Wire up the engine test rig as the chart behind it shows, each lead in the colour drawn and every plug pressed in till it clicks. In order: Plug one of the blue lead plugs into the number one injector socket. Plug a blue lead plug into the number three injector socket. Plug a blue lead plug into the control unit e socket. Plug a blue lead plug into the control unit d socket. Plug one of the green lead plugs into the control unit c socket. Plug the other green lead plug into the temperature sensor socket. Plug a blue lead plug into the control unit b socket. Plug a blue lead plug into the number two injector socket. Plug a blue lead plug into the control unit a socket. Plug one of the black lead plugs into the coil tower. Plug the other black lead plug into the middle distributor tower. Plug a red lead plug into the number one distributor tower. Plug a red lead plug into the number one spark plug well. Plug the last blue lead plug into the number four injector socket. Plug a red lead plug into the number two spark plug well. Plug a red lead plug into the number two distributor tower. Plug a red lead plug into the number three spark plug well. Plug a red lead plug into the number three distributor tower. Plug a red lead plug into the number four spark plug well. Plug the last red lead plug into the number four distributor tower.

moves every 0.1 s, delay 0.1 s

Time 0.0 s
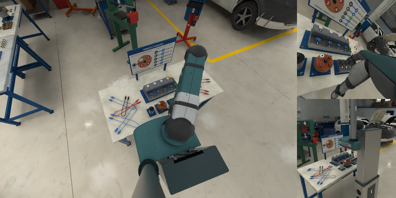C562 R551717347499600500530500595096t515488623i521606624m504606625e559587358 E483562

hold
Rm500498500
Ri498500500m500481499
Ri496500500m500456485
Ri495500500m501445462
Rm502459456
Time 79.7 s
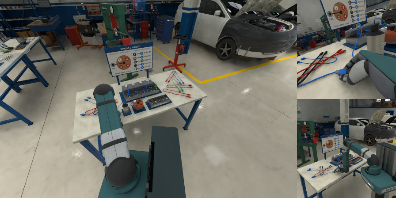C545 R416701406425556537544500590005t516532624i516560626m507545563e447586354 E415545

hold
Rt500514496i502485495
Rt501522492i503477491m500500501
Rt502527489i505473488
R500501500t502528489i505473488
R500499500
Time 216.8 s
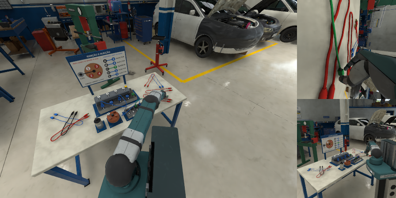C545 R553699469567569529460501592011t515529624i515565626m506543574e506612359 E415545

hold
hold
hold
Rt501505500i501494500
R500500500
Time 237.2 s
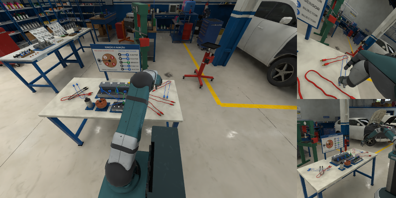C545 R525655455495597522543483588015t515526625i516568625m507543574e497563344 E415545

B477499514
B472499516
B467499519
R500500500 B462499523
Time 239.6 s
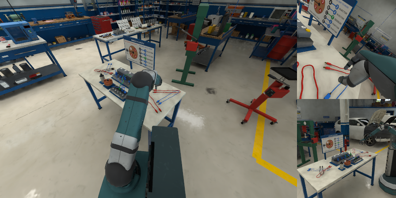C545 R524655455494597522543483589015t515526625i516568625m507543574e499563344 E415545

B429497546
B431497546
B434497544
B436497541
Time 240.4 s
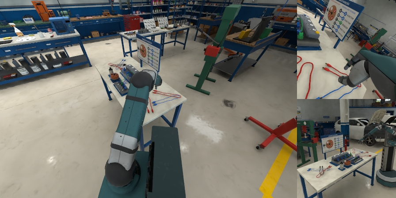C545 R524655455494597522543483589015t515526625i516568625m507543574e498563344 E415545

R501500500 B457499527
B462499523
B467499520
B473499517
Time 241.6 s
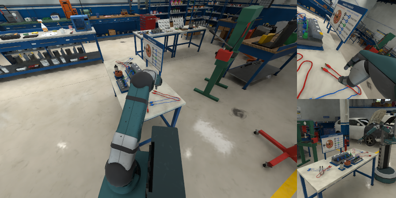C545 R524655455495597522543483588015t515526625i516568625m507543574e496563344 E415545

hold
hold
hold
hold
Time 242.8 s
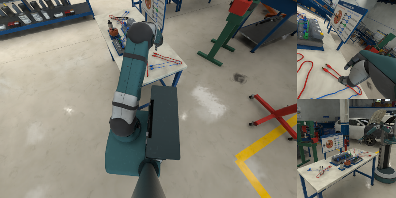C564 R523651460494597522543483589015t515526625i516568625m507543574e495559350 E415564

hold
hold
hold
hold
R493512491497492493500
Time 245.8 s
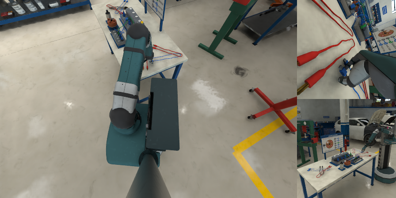C566 R512695444536593509476500597015t515526624i516568625m507543574e492574361 E414566

R500502500t500506500i499497500
R500501501
R500501502t500507500i500496500
R499500502t501506500i501496500
Rt501506500i500496501
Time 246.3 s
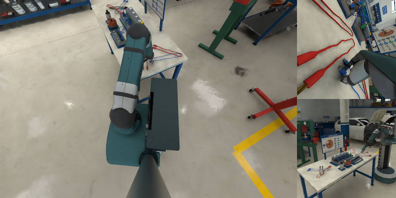C566 R512695444536593509475500597007t514531625i515564625m507543574e492574361 E414566

R499500501t501506499i500496500
Rt501503499i500498499
R500500501500501501500t501506498i501495498m500500498
R501500500499506505500t501507498i501493498m500500497
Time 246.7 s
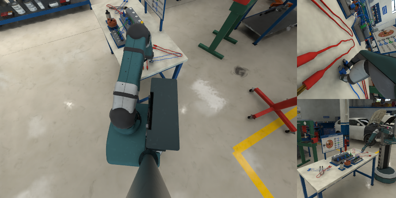C566 R511695444536593509476500597005t515533625i515563625m507543574e492574361 E414566

R502499501499511510500t501504499i501496499m500500497
R502499501499515512500m500500497
R502499501499515512500m500500497
R502499500499515512500t500504499m500500497
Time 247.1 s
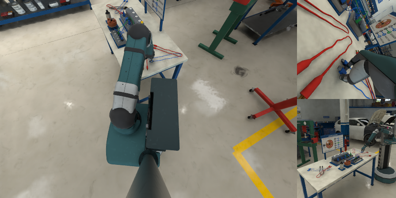C566 R511695445524597503491499600005t515533624i516563625m507544571e493574361 E414566

R502499500500516512500
R503500500501516512500
R503500500501516511500
R502500500502516511500
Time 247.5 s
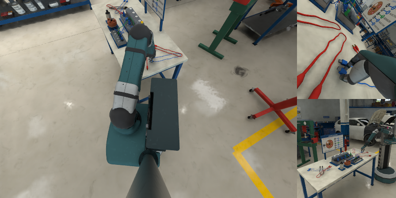C566 R512695444505600499517500599005t514534624i516563625m507544568e494575361 E414566

R502500500502516511500
R502500499503516511500
R502500499504515510500
R502500498505515510500
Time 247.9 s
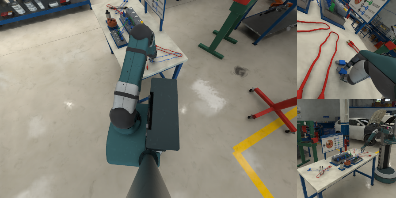C566 R512695444492600503536500593005t514534624i516563625m507544568e495575361 E414566

R502501498505515510500
R502501498506516511500
R502501498507515511500
R502501498507515510500
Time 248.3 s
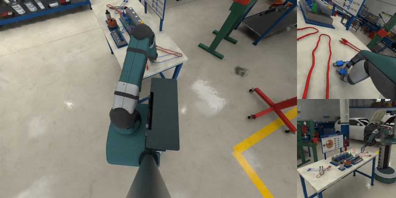C566 R512695444479597514556500583005t514534624i516563625m507544568e496574360 E414566

R501501498508514510500
R501502497509514510500
R501502497510513510500t502504499m500500499
R501502497511513510500t502505499i500495499m500500498
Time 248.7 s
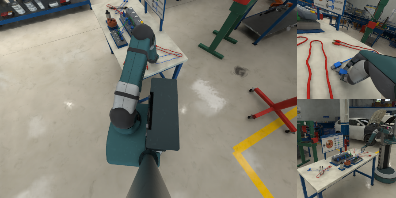C566 R512695444470590531571500570005t514534624i516563625m507544568e497574360 E414566

R500503498512512510500t502506498i500494498
R500503497512511510500t502507498i501493498m500500497
R500504497513511510500t502508498i501492498
R501504497514510509500t501509497i501491497m500501498
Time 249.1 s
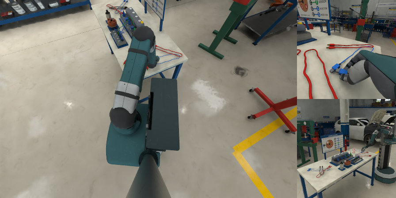C566 R512695444465579551582500557004t515534624i516563625m507544565e498576361 E414566

R500504497515509509500i501490497m500501498
R500505497515508509500
R500505498515507508500
R500504499510504505500
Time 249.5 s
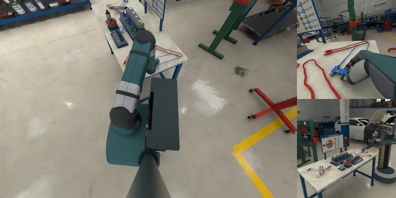C566 R512696444464559572589500545004t515534624i515562625m507545563e499584364 E414566

hold
hold
hold
R500501500
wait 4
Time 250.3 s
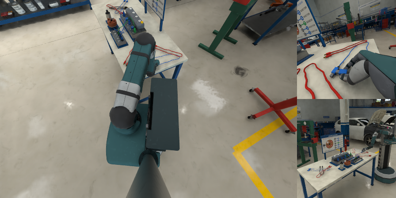C566 R512696443464556574590500544003t516535624i515561625m507545563e499585364 E414566

hold
hold
hold
hold
Rt499508498
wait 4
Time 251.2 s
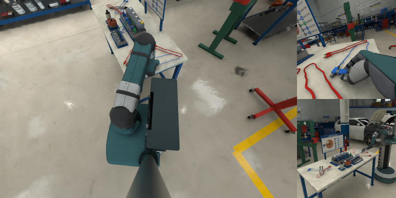C566 R512696443463556574590500544003t516535624i515561625m507545563e499585364 E414566

hold
hold
hold
Rt499511497i502488496
Rt500519493i504480492m500500501
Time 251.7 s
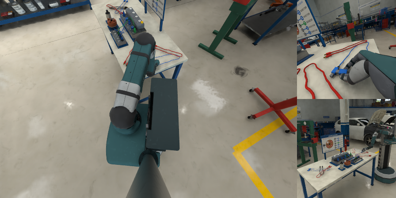C566 R512696443463556574590500544003t516535624i516561625m507545563e499585364 E414566

R500500500t500524490i504476489
R500498500
R501495500t501524490i501478490m500500499
R501491500t504523490
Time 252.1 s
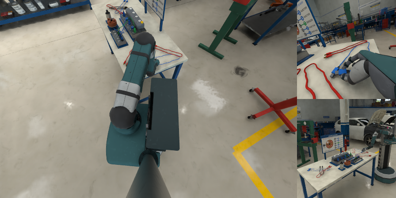C566 R512695443463556574590500544000t510538623i522559624m507545564e499584364 E414566

R500484500t508522491i498478490
R500477500t510517495i503483494
R500472500t509510498i501491497
R500472500
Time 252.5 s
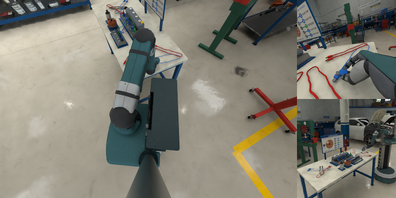C566 R512688443464556574590500544001t511536624i518560625m507545563e498580362 E414566

R500481500
Rt503512496
hold
hold
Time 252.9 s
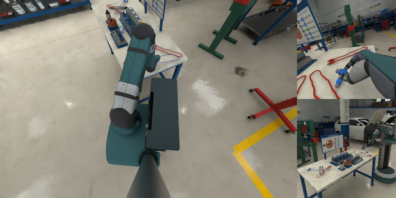C566 R512682443464556574590500544004t516534625i516561625m507545563e498573359 E414566

R499499500
hold
R500500500
hold
hold
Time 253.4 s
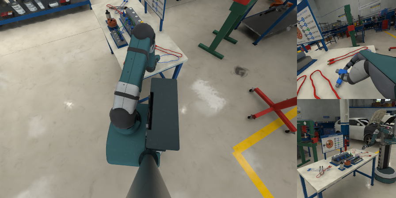C566 R512682443464556574590500544004t516534624i516562625m507545563e497573359 E414566

Rt500512496
hold
hold
hold
hold
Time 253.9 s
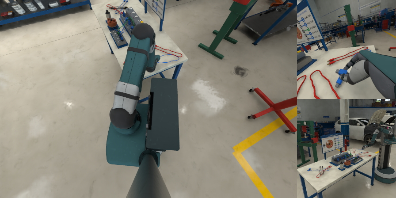C566 R512682443464556574590500544004t515534624i516562625m507545563e497573359 E414566

hold
hold
R498491499498496492500
R495482498495491484500
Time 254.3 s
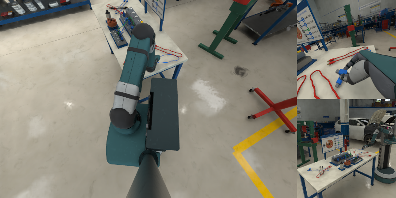C566 R512681443464558573589497546004t515534624i516562625m507545563e497572359 E414566

R493477497494488480500
R493478497493488480500
R493479498493488480500
R493479498494488480500
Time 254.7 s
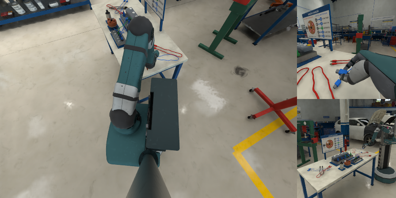C566 R510673442471572563578480559004t515534624i516562625m507545563e495565355 E414566

R492479498494488480500
R492480498494487480500
R492482498494487481500
R492483498494487481500
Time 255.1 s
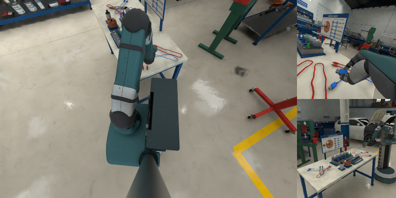C566 R507665440485585551556465575004t515534624i516562625m507545563e492555349 E414566

R492484497495487481500
R492486497495487481500
R492488497495487481500
R492489498495487481500
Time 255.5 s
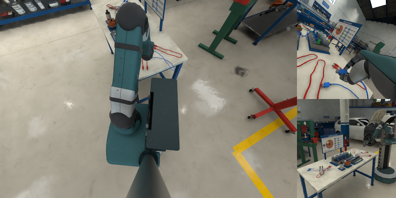C566 R505660439499590543534460585004t515534624i516562625m507545563e490551345 E414566

R492489497495487481500
R492489497495486480500
R492489497495486480500
R492490497495486481500
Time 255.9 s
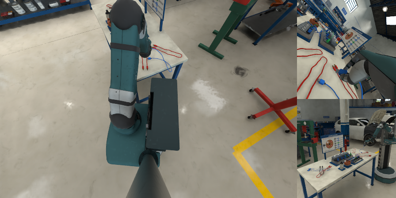C566 R503656438517591538506460592004t515534624i516562625m507545563e487547342 E414566

R492490496496487481500
R492490496496487481500
R492490496496486481500
R492491496496486481500
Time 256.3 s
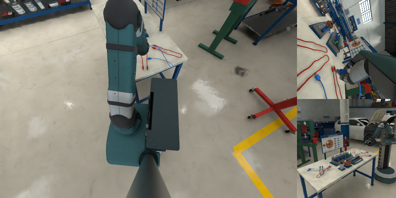C566 R501651436534586538478468592004t515534624i516562625m507545563e485543338 E414566

R493491496497486481500
R493491496497487482500
R496494498498492488500
hold
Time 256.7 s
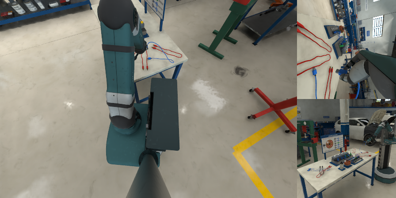C566 R498647435549577542454482587004t515534624i516562625m507545563e482540334 E414566

hold
R500500500500500500500
hold
hold
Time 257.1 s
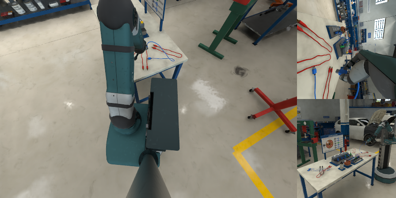C566 R498647435549576542453482587004t515534624i516562625m507545563e482540334 E414566

hold
hold
hold
B501500499
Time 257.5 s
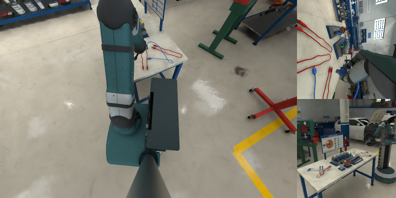C566 R498647435549576542453482587004t515534624i516562625m507545563e482540334 E414566

B505500497
B511500493
B518500489
B524500485
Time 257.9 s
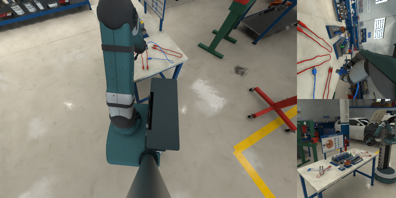C566 R498647435549576542453482587004t515534624i516562625m507545563e482540334 E414566

B530499482
B535499478
B540499475
B546499473
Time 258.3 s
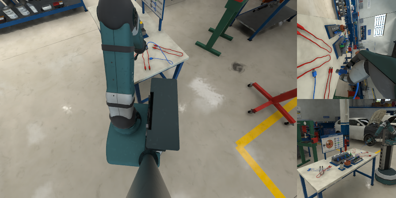C566 R498647435549576542453482587004t515534624i516562625m507545563e482540334 E414566

B551499470
B556498467
R500500500 B560498463
B564498462
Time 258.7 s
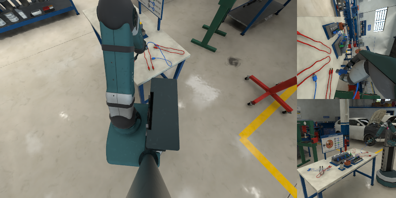C566 R498647435549576542453482587004t515534624i516562625m507545563e482540334 E414566

B568498461
B571497458
B573497456
B575497456
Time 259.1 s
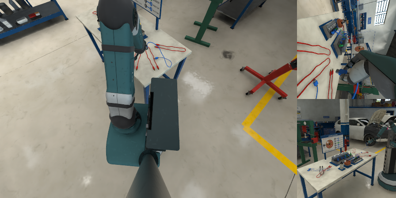C566 R498647435549576542453482587004t515534624i516562625m507545563e482540335 E414566

B576497456
B578496454
R500500500 B578496454
B579496455
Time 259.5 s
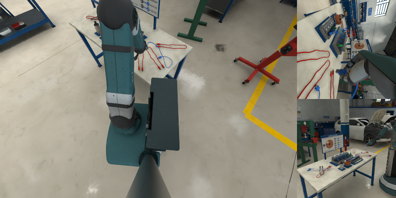C566 R498647435549576542453482587004t515534624i516562625m507545563e482540335 E414566

B578497456
B577497455
B576497455
B575497455
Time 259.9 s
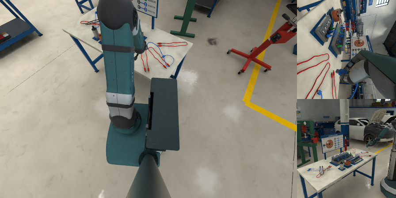C566 R499647435549576542453482587004t515534624i516562625m507545563e482540334 E414566

B573497458
B569497459
B566497461
B562497464
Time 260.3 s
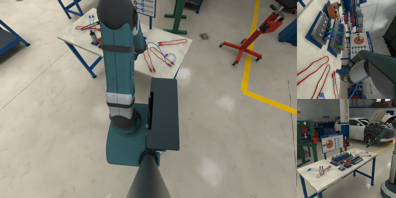C566 R499647435549576542453482587004t515534624i516562625m507545563e482540334 E414566

B559498467
B555498469
B550498471
B544498474
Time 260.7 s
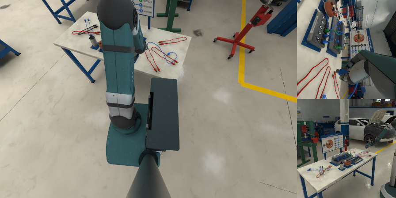C566 R499647435549576542453482587004t515534624i516562625m507545563e485540334 E414566

B539499479
B534499482
R499500500 B528499484
B522499487
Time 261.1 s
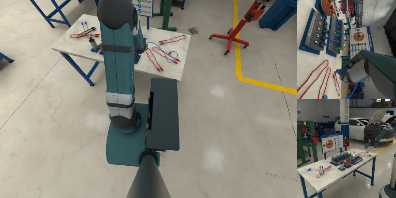C566 R499647435549576542453482587004t515534624i516562625m507545563e483540334 E414566

B516499491
B510499494
hold
B504499496
